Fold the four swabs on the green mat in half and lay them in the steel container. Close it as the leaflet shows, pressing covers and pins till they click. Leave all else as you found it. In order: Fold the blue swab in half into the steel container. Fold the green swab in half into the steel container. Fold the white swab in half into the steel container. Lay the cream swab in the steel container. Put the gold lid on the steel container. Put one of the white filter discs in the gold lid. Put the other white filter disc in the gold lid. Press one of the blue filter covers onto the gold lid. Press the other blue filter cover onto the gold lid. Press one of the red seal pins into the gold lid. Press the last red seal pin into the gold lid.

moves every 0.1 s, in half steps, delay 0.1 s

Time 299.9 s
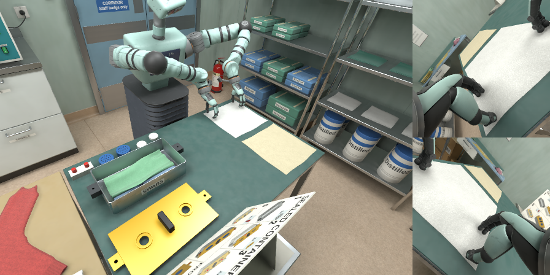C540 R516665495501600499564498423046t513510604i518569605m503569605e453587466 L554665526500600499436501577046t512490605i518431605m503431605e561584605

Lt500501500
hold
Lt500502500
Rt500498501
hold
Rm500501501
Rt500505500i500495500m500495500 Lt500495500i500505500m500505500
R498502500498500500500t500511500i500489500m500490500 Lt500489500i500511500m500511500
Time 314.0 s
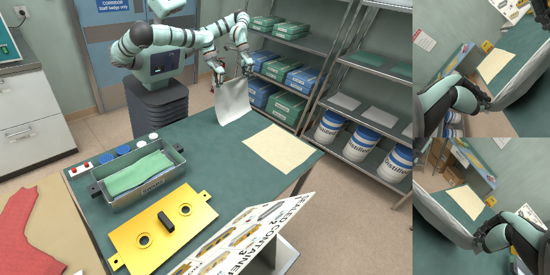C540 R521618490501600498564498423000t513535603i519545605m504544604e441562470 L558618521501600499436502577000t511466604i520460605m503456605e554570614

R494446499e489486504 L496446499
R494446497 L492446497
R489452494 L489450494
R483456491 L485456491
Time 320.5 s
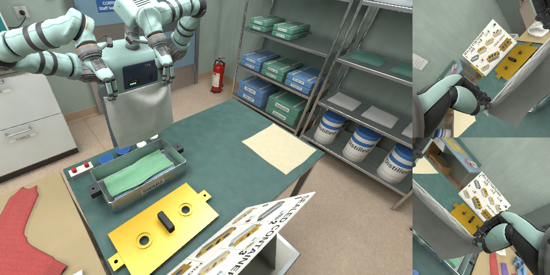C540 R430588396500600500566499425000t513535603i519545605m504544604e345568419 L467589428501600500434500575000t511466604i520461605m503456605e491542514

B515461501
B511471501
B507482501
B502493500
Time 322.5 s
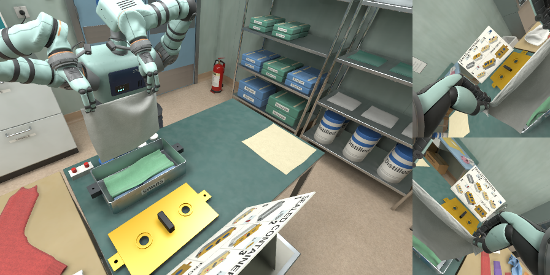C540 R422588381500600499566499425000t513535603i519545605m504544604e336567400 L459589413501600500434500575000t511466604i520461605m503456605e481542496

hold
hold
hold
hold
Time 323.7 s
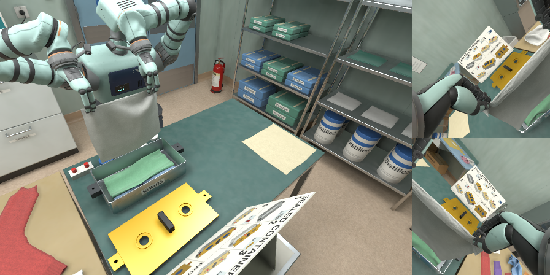C540 R422588381500600499566499425000t513535603i519545605m504544604e336567400 L459589413501600500434500575000t511466604i520461605m503456605e481542496

hold
hold
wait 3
R500498502 L500500502
R500500500 L502502500
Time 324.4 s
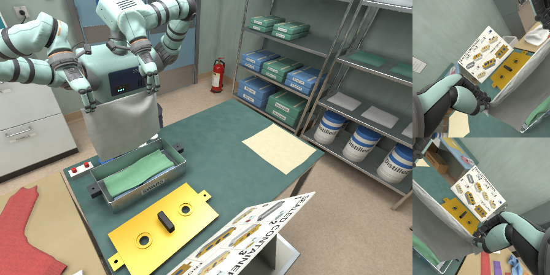C540 R422588381500600499566499425000t513535603i519545605m504544604e336567400 L459589413501600500434500575000t511466604i520461605m503456605e481542496

R500502498 L502506498
R503502496 L502510498
R503504496 L503514496
R503506496500502500500 L503514496498502500500
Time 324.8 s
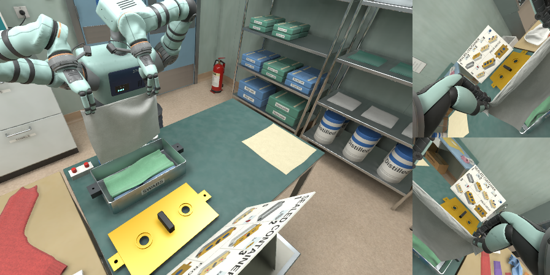C540 R422589380500600499566499425000t513535603i519545605m504544604e336568400 L459591412501600500434500575000t511466604i520461605m503456605e481543495

R501506496 L503512496
R500504498 L502510498
R500500500 L502508500
R502498500 L502504500
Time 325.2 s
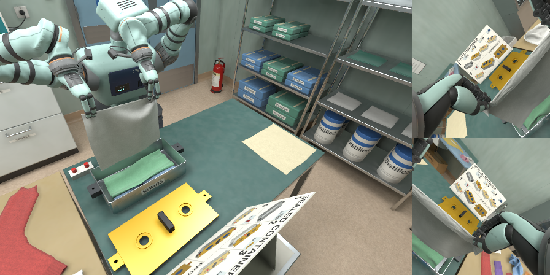C540 R423591379500600500565500424000t513535603i519545605m504544604e336568400 L460594410501600500435501576000t511466604i520461605m503456605e482544494

R502498500
hold
hold
hold
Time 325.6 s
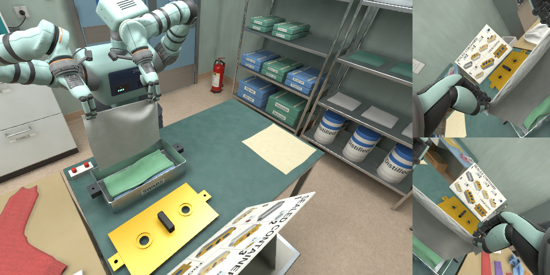C540 R423592378500600500565500424000t513535603i519545605m504544604e336569399 L460595410501600500435501576000t511466604i520461605m503456605e482545493

R499496504
hold
hold
R499502506 L501504504
R497508508 L499510504
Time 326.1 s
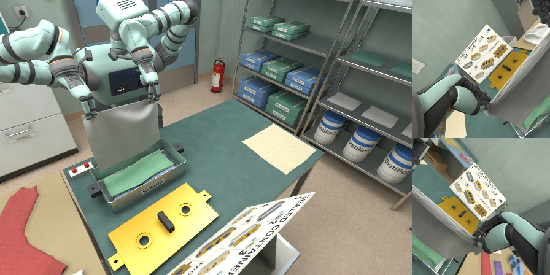C540 R423591378500600500565500424000t513535603i519545605m504544604e336569399 L460595410501600500435501576000t511466604i520461605m503456605e482545493

R495512507 L499516504
R494518509 L499522506
R492526511 L499528506
R494530511 L499534504
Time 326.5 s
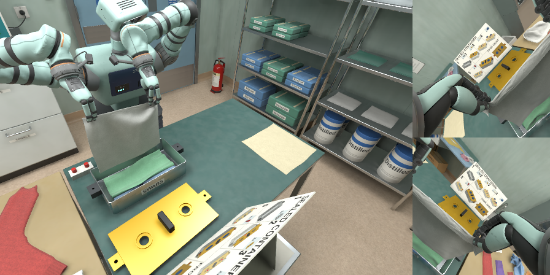C540 R422595379500600499565499424000t513535603i519545605m504544604e334570400 L460599410501600500435501576000t511466604i520461605m503456605e483546493

R499530504 L502534500
R505530497 L507534495
R510530490 L512530490
R515528484 L517526487
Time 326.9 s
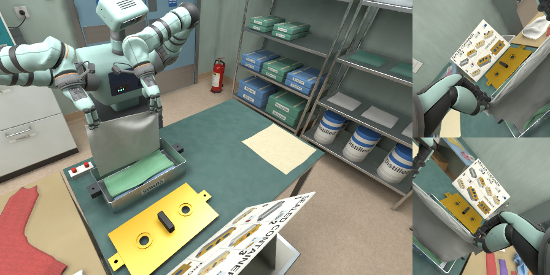C540 R422603380500600499565499424000t513535603i519545605m504544604e333572399 L460607409501600500435501576000t511466604i520461605m503456605e484548490

R519524483 L519524485
R520524481498500500500 L517524485
R518524481 L517524485
R517522483 L517524483
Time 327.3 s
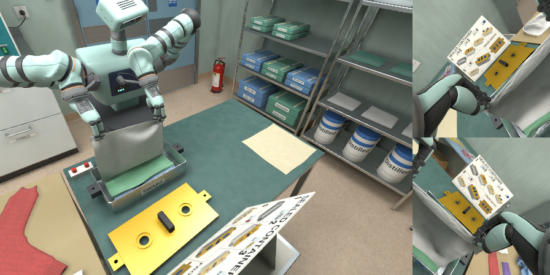C540 R426609375500600499565500424000t513535603i519545605m504544604e336573397 L464614405501600500435501576000t511466604i520461605m503456605e486552487

R517522483 L517524483
R518524481 L519524483
R520524481 L519524483
R520524481 L519526483
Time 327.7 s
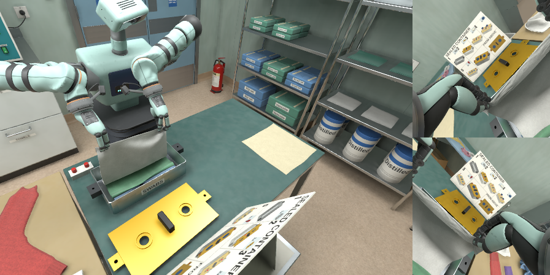C540 R430615370500600499565499424000t513535603i519545605m504544604e340574395 L468620400501600500435501576000t511466604i520461605m503456605e487557483

R517522483 L517524485
R517524483 L517524485
R518522481e524500492 L517524483
R518522481e522502492 L519524483
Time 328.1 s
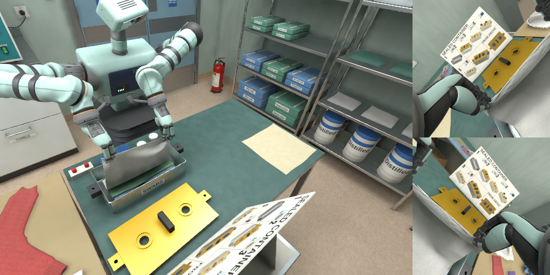C540 R434622365500600499565499424000t513535603i519545605m504544604e344576392 L472626396501600500435501576000t511466604i520461605m503456605e488563480

R517522483 L519524485
R517524485 L517524485
R510524492 L509524493
R500522502 L502520502
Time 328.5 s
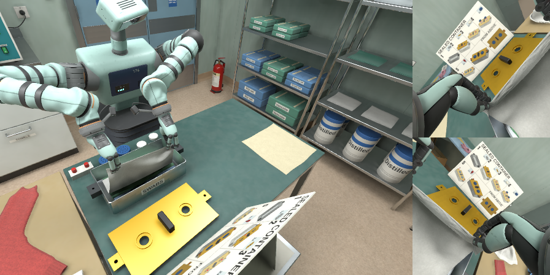C540 R438628361500600499565499424000t513535603i519545605m504544604e349577390 L475632391501600500435501576000t511466604i520461605m503456605e489568476

R489520514 L492520513
R482520523 L484518522
R479520527 L481518525
R479520525 L482520523
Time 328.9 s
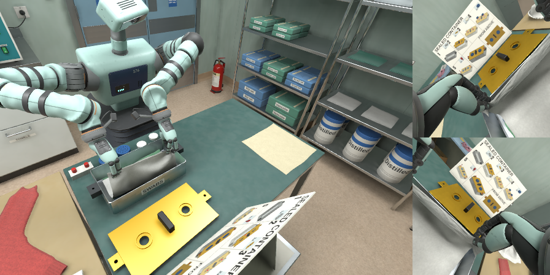C540 R436633362500600499565499424000t513535603i519545605m504544604e347579390 L474638393501600499435501576000t511466604i520461605m503456605e489569476

R481522525 L484520524
R481524525 L484520524
R482524523 L484520522
R482524523 L486520520
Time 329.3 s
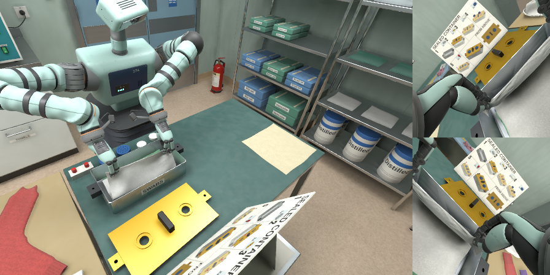C540 R432639368501600499565499424000t513535603i519545605m504544604e343580391 L470643398501600499435501576000t511466604i520461605m503456605e489569476

R484520522 L489516518
R487516518 L489514516e496502497
R492512513 L492510513e494500497
R494508509 L494506509
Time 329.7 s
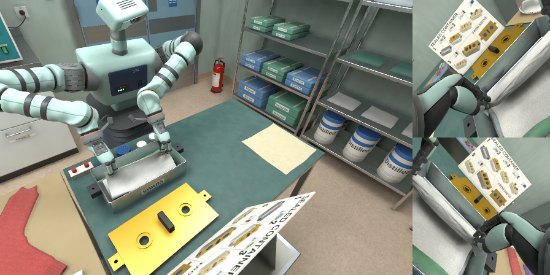C540 R428644372500600499565499424000t513535603i519545605m504544604e340582391 L467647401501600499435501576000t511466604i520461605m503456605e488569476

R497502506
hold
hold
hold
R497498506502500500500 L499498506502500502500
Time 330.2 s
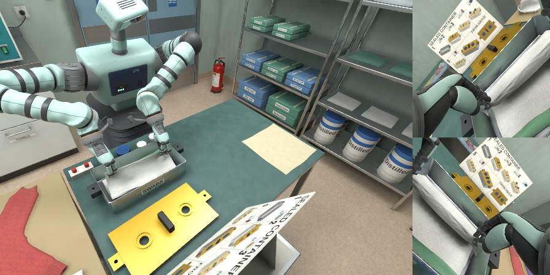C540 R428646372500600499565499424000t513535603i519545605m504544604e340582391 L467649402501600499435501576000t511466604i520461605m503456605e488569475

R497500508504500503500 L497500508503500505500
R494502509505500505500 L494500509505500505500
R492504511507500507500 L492502511507500505500
R492506513509500508500 L492504513509500508500
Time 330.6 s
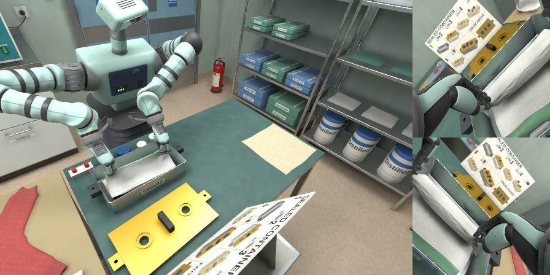C540 R427647374498600502565502424000t513535603i519545605m504544604e340582391 L466649403498600502435497576000t511466604i520461605m503456605e488569475

R489508514510500510500 L489506514510500510500
R489512514512500510500 L489506514512500510500
R492514513512500510500 L491508515512500510500
R494512509510500510500 L494508511510500510500
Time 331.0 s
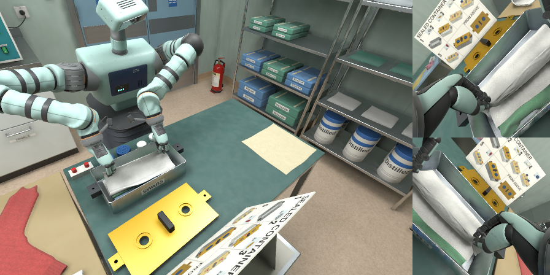C540 R425650376492599510565513425000t513535603i519545605m504544604e341582391 L463651405492599510435487575000t511466604i520460605m503456605e489571475

R495510507508500510500 L494506509508500510500
R497508508507500507500 L497504508507502507500
R497504506505500505500 L499504506505502505500
R497500504 L499500506
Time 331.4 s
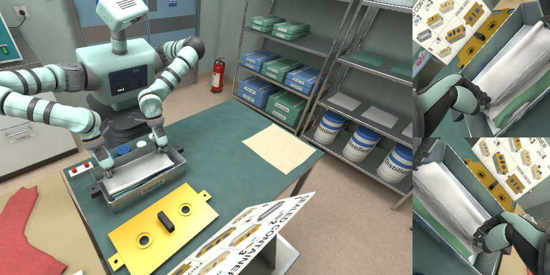C540 R423653378485597517563523426000t513535603i519545605m504544604e343583390 L462653407485597517437477574000t511466604i520460605m503456605e491573475

hold
R499496504500500500500
hold
Ri498491496
R502496502t501505498i499497498m500502500 Lt503492497i497503498m500500499
R502496500t500491501i499509500m500512501 L502496500t502506500i498490501m500489500
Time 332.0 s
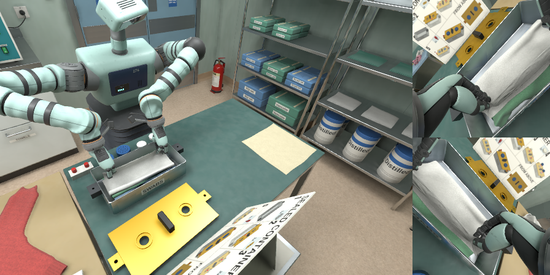C540 R423653378484597518563524426000t513535603i518545605m504544604e343583390 L462653408484597519437475574000t511466604i520460605m503456605e491574475

R502494500498500500500t500482501i500516500m500518501 L502494500t502516501i498477502m500484500
R502494500498500498500t500480501i500517500m500517501 L502494500498500498500t502519501i499478500m500482500
R502492500498500498500t500486501 L504494499496498497500i499484499m500489500
R502492498496500497500i500505500m500504500 L504492499t500507500i499494499
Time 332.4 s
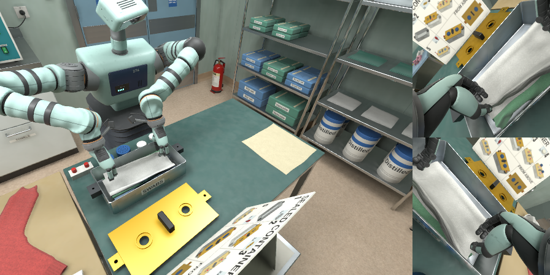C540 R423653378485597518563524426024t513522604i518558605m504559605e343583390 L462653407485597518437476574022t513477605i518443607m503442605e491574475

R504492499t500498500 L504492499496500497500
R504492499498500498500 L502492498
R504492499498500498500 L502494500498500498500i500501500
R502494500 L502494500
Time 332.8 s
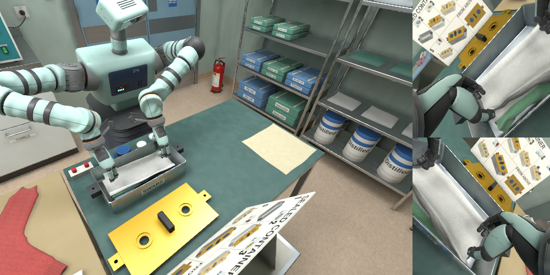C540 R424652377486598516564521426035t513516604i518563605m504563605e343583390 L463652406486598516436479574035t513484605i518437605m503437605e491573475

R502494500498500500500 L502494500498500500500
hold
R502496502498500500500
hold
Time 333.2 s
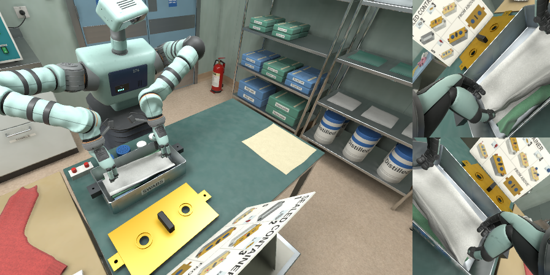C540 R425651376487598515564520426034t513516604i518563605m504563605e343583390 L463651405487598515436480574035t513485605i518438605m503437605e491573475

hold
R500490502498500498500 L502492502498500498500
R500484502 L502484502496500497500
R499478504496500497500 L499478504494500497500
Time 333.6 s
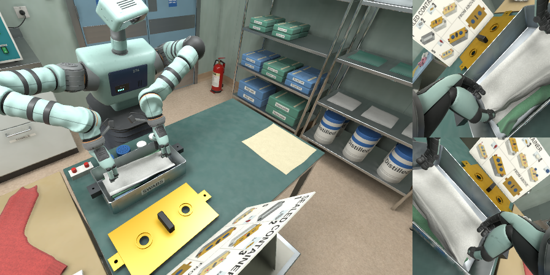C540 R425651376488598514564519425034t513516604i518563605m504563605e343583390 L463651405487598515436481574035t513485605i518438605m503437605e491572475

R502472502495500495500 L499472504495500495500
R502466500493500495500 L501466504493500493500
R502462500491500494500 L499462504493500493500
R502460502491500492500 L500460502493500495500
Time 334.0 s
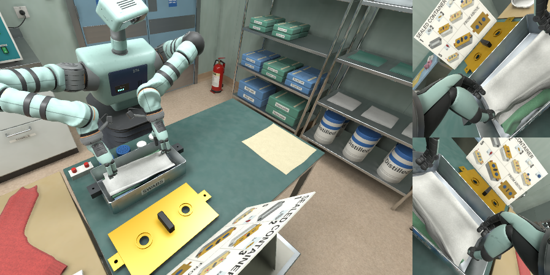C540 R425645375491599511564514425034t513516604i518563605m504563605e341581391 L464646405491599510435486575035t513485605i518438605m503437605e490568477

R502460502491500492500 L500460502491500494500
R502464502493500495500 L499466504493500493500
R502470502495500495500 L501470504495500495500
R500478500495500495500 L502478502494500497500
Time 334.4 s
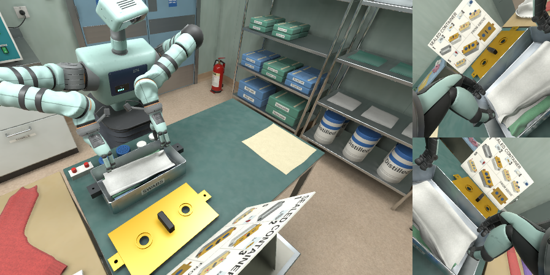C540 R426637375496600505565506424034t513516604i518563605m504563605e338580393 L464638405496600505435494576035t513485605i518438605m503437605e488563479

R500484500 L500484502496500497500
R502490502 L500490502
hold
hold
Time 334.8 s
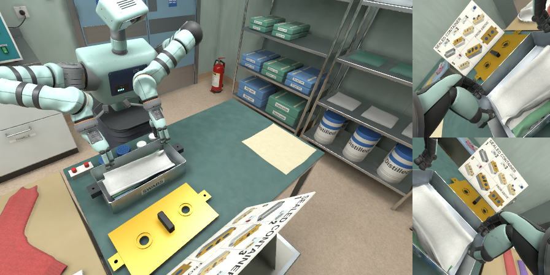C540 R426634375498600502565503424034t513516604i518563605m504563605e337579394 L464635405498600502435497576035t513485605i518438605m503437605e488561480

R499496504
hold
B501506500
B503517500
B506528500
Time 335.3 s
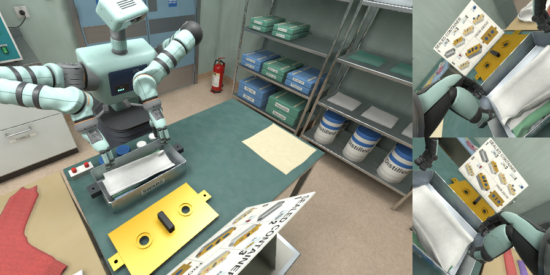C540 R426634375498600503565503424034t513516604i518563605m504563605e338579394 L464635405498600503435497576035t513485605i518438605m503437605e489561481

B508539500
B509548500
B511555500
B512559500
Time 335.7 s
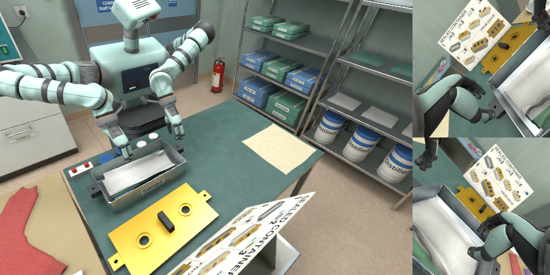C540 R441634383498600502565503424034t513516604i518563605m504563605e353579402 L479635414498600502435497576035t513485605i518438605m503437605e504561490

B512561500
B512562500
B512560500
B511555500
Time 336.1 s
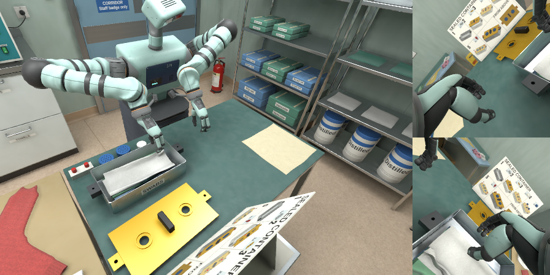C540 R465634397498600502565503424034t513516604i518563605m504563605e376579416 L503635427498600502435497576035t513485605i518438605m503437605e527561503

B509548500
B508540500
B506530500
B504518500
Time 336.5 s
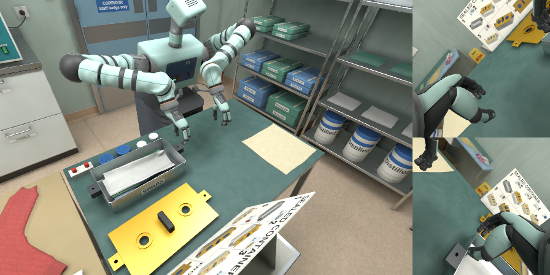C540 R485634409498600502565503424034t513516604i518563605m504563605e396579427 L523635439498600502435497576035t513485605i518438605m503437605e547561514

B501508500
hold
hold
hold
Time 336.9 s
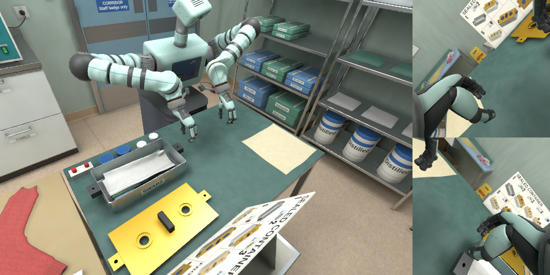C540 R489634411498600502565503424034t513516604i518563605m504563605e400579430 L527635441498600502435497576035t513485605i518438605m503437605e551561516

hold
hold
hold
hold
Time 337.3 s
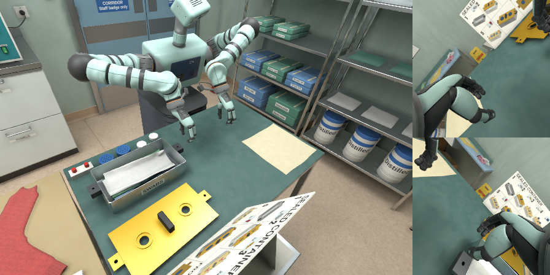C540 R489634411498600502565503424034t513516604i518563605m504563605e400579430 L527635441498600502435497576035t513485605i518438605m503437605e551561516

L497496504
hold
R503496505t500497500i500503500m500503500 L503498505t500502500i500497500m500498500
R513496508t500492500i500507500m500507500 L513498508t500508500i500492500m500492500
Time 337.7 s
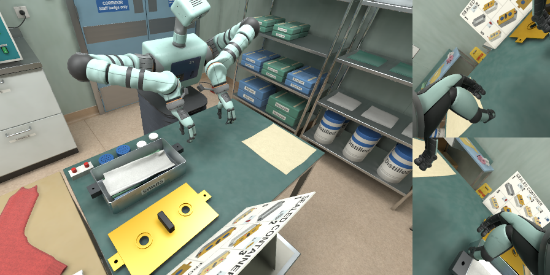C540 R489634411498600502565503424034t513516604i518563605m504563605e400579430 L527635441498600502435497576035t513485605i518438605m503437605e551561516

R522498514t500493500m500507500 L522498514t500509500i500491500m500491500
R535498520 L535498520i500493500
R548498527 L548498527
R561500533498500498500 L561500533498500498500
